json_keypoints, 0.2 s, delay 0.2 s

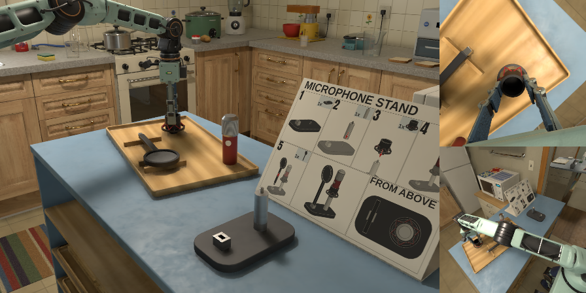R 704 179 68, 0 0 -100, 62 78 0, 50. Base. Camera 8 -957 490, 57 73 -37, 79 -62 0
{"arm": {"points": [703.7, 178.8, 187.6, 682.2, 151.8, 67.5, 725.6, 206.1, 67.6]}, "base": [0.0, 0.0, 0.000]}

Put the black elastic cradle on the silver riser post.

{"arm": {"points": [703.8, 178.7, 191.1, 685.3, 155.6, 71.0, 722.5, 202.2, 71.1]}, "base": [-0.1, -0.1, 0.000]}
